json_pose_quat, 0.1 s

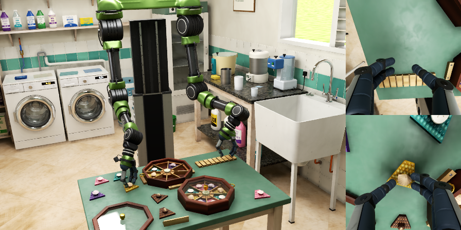R 490 -202 856, -1 0 -100, -80 60 1, 30, tips 0 -24 145, 12 23 146, -12 23 146. L 430 330 923, 0 -1 -100, 3 -100 1, 36, tips 0 27 146, 12 -26 147, -12 -26 146. Base. Camera 2063 -218 1747, -93 15 -33, 17 98 -4
{"right": {"position": [0.490, -0.202, 0.856], "rotation": [0.002, 0.446, -0.895, -0.003], "gripper": 0.030, "thumb": [0.000, -0.024, 0.145], "index": [0.012, 0.023, 0.146], "middle": [-0.012, 0.023, 0.146]}, "left": {"position": [0.430, 0.330, 0.923], "rotation": [0.003, 1.000, 0.013, -0.001], "gripper": 0.036, "thumb": [0.000, 0.027, 0.146], "index": [0.012, -0.026, 0.147], "middle": [-0.012, -0.026, 0.146]}, "base": [0.000, 0.000, 0.000]}

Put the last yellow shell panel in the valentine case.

{"right": {"position": [0.490, -0.202, 0.845], "rotation": [0.001, 0.446, -0.895, -0.003], "thumb": [0.000, -0.024, 0.146], "index": [0.012, 0.022, 0.146], "middle": [-0.012, 0.022, 0.146]}, "left": {"thumb": [0.000, 0.026, 0.146]}}
